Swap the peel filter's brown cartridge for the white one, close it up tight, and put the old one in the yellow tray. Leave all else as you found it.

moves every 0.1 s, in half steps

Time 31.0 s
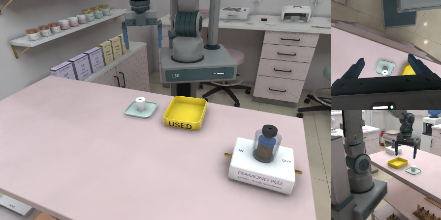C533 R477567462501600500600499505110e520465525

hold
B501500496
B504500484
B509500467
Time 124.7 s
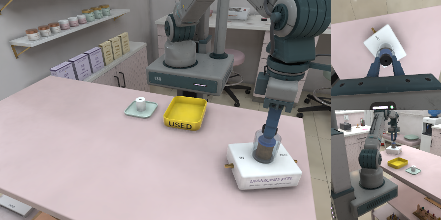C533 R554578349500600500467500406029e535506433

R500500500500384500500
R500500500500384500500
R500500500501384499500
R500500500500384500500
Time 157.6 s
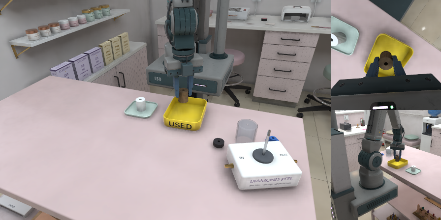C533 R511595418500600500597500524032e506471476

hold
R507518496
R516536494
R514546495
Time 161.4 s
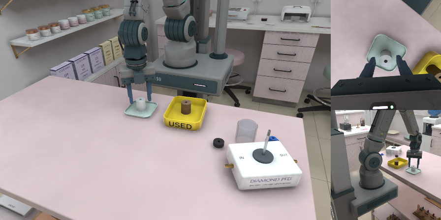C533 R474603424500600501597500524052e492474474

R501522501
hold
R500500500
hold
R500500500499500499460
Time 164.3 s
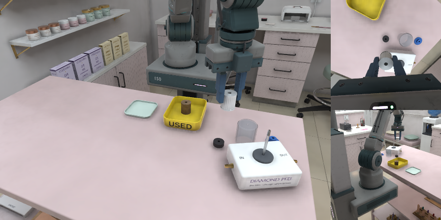C533 R537569366500600500597500525033e514488446

R576496426
R573504429
R558512445
R539518462
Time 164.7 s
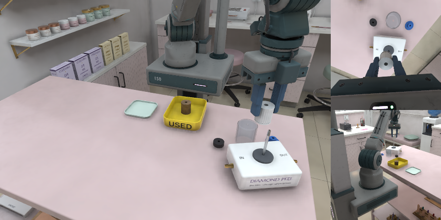C533 R552570352500600501597500525033e523502434

R517512482
hold
R500500500
hold
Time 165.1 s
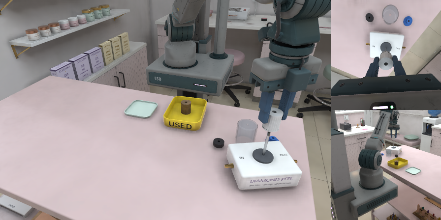C533 R554571350500600500597500525033e524505432

R500502500
R500510500
R499522501
R499542501
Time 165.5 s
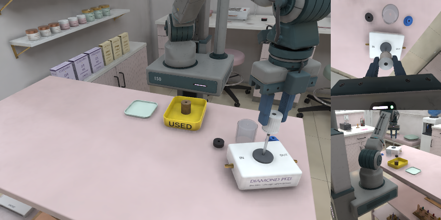C533 R554574350500600500597500525033e524505431

R499558501
R500570500
R500572500
R501556501
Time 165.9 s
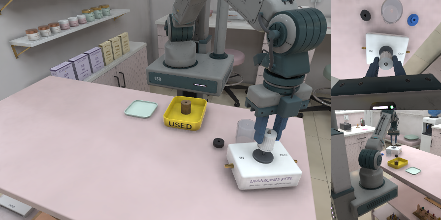C533 R554587349500600500597500525033e524508429

R501534501
R500514500
hold
hold
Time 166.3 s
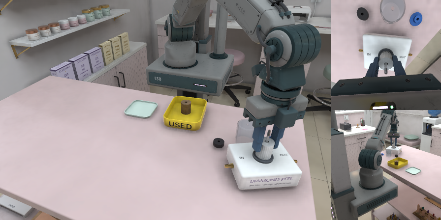C533 R554591350500600500597500525033e524509428

R500502500500500500519
hold
hold
hold
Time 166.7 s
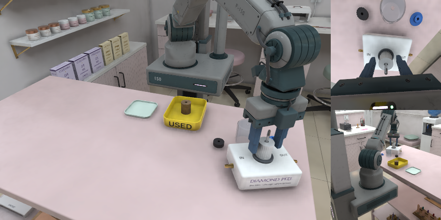C533 R554592350500600500597500525052e524510428

R500484500
R500460500
R501434501
R501416501
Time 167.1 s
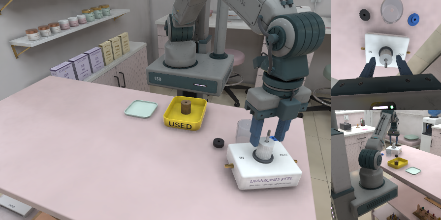C533 R554585350500600500597500525052e524507430

R507416510500500500495
R518434526
R534468550500500500495
R547502568
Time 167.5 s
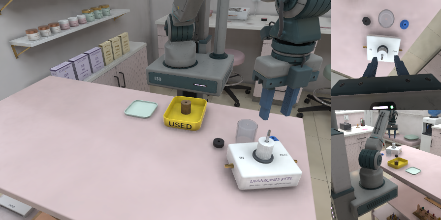C533 R557572355500600500597500525042e525500435

R550530574500500500496e506458537
R549550572e507470529
R542566565
R537578556
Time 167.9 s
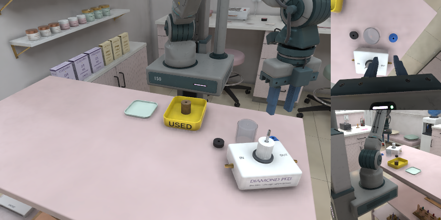C533 R567581369500600499597500525038e527494442

R530586543
R522592531
R513584521
R506566513
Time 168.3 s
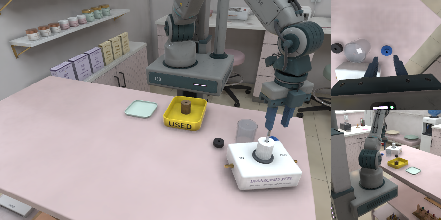C533 R572599376500600500597500525038e531496440

R503540506
R500518503
R500504500
hold
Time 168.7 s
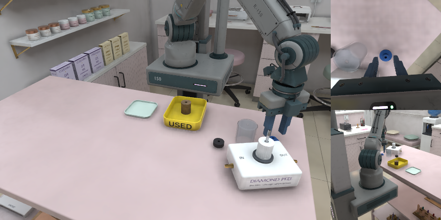C533 R572604377500600500597500525038e532498438

hold
R500512500500500500496
R500524500
R500528500
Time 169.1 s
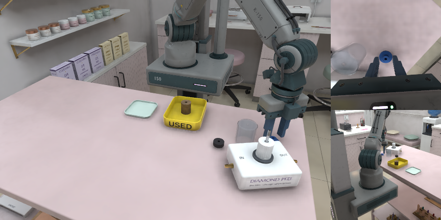C533 R572608377500600500597500525034e532499438

R500522500
R499512501
hold
hold
hold
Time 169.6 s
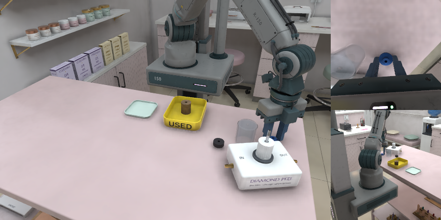C533 R572610377500600500597500525034e532501437

R500500500500500500466
hold
hold
hold
R500484500
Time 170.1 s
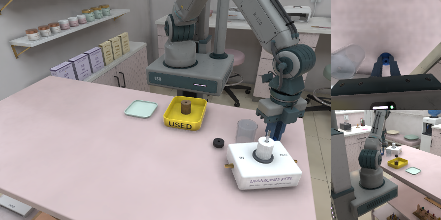C533 R572610377500600500597500525017e532501437

R499458499
R496426493
R491404487
R483396475
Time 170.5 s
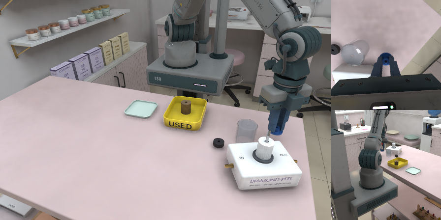C533 R571597376500600499597500525017e530496441

R474400465
R466410450
R457424437
R449442425
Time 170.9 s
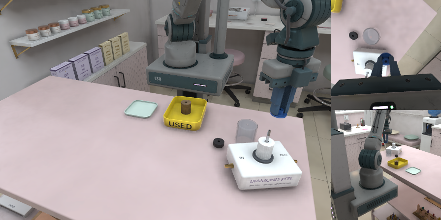C533 R565578366500600500597500525017e527494441

R442464418
R447486424
R459510443
R475518466
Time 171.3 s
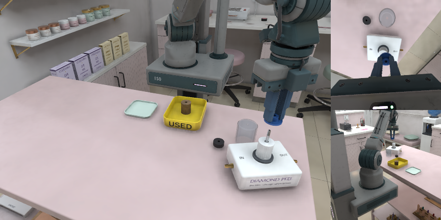C533 R555574351500600500597500525017e524504432

R489512485
hold
hold
hold
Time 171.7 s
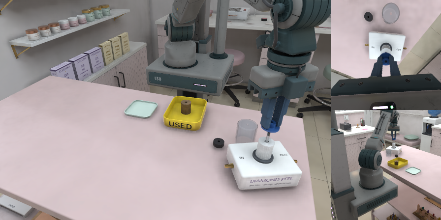C533 R554575350500600500597500525017e524505431

R500502500
R501506501
R500510503
R499510501
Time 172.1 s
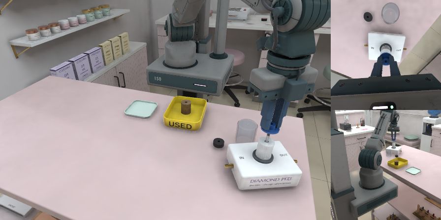C533 R554577350500600500597500525017e524505431

R500510500
R500512500
R500512500
R499510501
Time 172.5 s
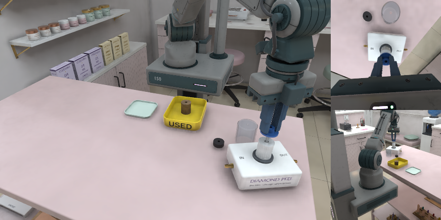C533 R554579350500600500597500525017e524506431

R499510501
R500510500
R500510500
R500512500
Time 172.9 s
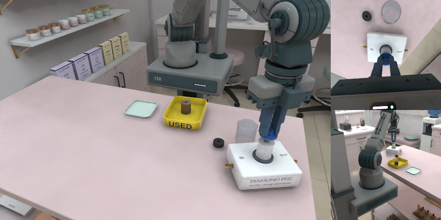C533 R554581350500600500597500525017e524506430

R500512500
R500498500
hold
hold
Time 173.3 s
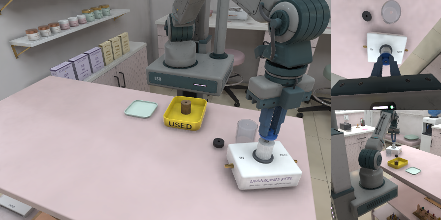C533 R554581350500600500597500525017e524506430

hold
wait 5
R501502499
hold
R501502499
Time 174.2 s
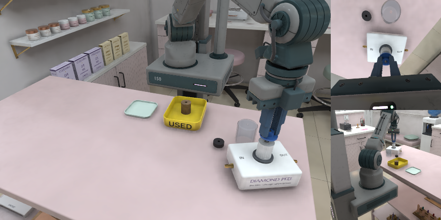C533 R554581349500600500597500525017e524507430

R500500500
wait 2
R500502500
R499506501
R499510501
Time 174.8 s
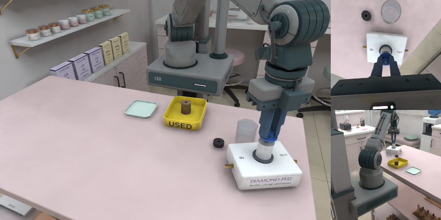C533 R554582350500600500597500525017e524507430

R500510500
R500510500
R500510500
R499510501
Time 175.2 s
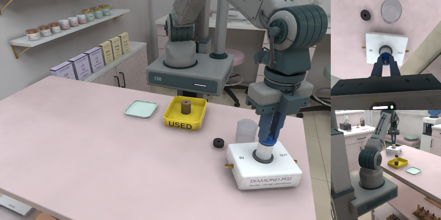C533 R554584349500600500597500525017e524507430

R499510501
R500508500
hold
hold
hold
